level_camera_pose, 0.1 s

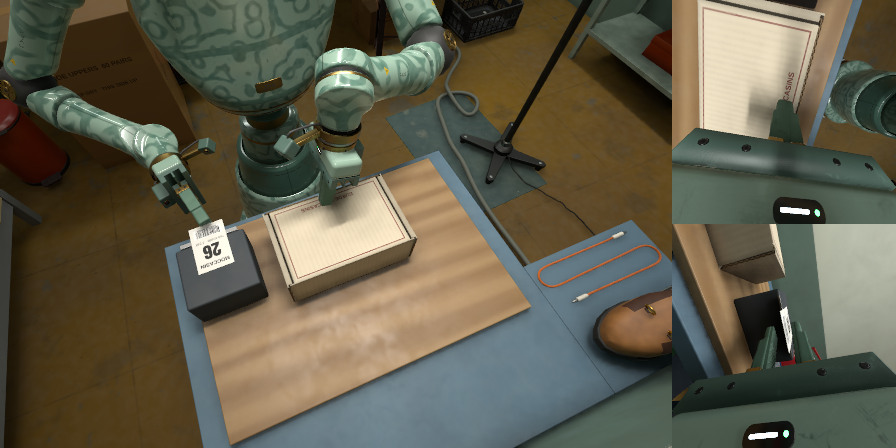R -245 545 309, 60 5 -80, 3 -100 -4, 22. L -31 524 345, -16 96 -21, -36 14 92, 0. Base. Camera 635, -2 87 49, 100 2 0
R439636327560505420503400496022 L492631336484596479464514592000 B500500500

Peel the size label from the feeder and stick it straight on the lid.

R439636326561505421503400496022 L492634336484596479464514592000
